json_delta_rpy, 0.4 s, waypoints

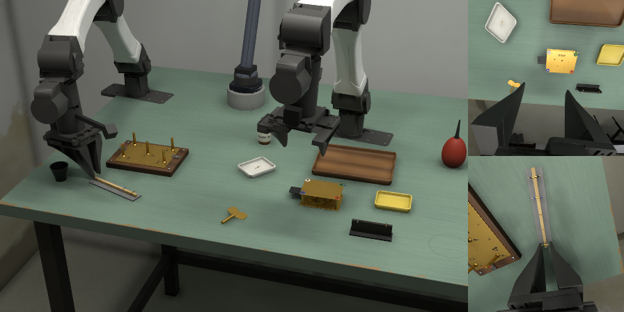R 494 -134 29, 2 9 -100, 99 -14 0, 15. L 398 297 133, 2 -3 -100, 2 100 -3, 75. Camera 1464 643 742, -79 -37 -49, -41 91 -1

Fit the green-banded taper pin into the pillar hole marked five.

{"right": {"position": {"x": -1.2, "y": 1.0, "z": 2.8}, "rotation": {"roll": -0.5, "pitch": -1.8, "yaw": 19.2}, "grip": 0.19}, "left": {"position": {"x": -0.1, "y": 0.0, "z": 0.0}}}
